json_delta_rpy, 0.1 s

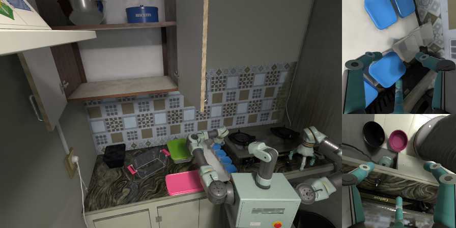R 325 -401 1014, 0 0 -100, 0 100 0, 118, tips 0 -67 147, 58 34 146, -58 34 146. L 666 105 950, 55 9 -83, 79 27 55, 83, tips 0 49 147, 43 -25 147, -43 -25 147. Base. Camera -636 398 1864, 90 6 -43, 4 -100 -4

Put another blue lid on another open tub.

{"left": {"position": {"x": 1.5, "y": -0.6, "z": -3.7}, "rotation": {"roll": 1.0, "pitch": 1.9, "yaw": 0.0}, "grip": 0.57, "thumb": {"thumb_x": 0.0, "thumb_y": 4.2, "thumb_z": 0.5}, "index": {"index_x": 4.0, "index_y": -3.4, "index_z": 0.7}, "middle": {"middle_x": -4.4, "middle_y": -1.8, "middle_z": 0.7}}}
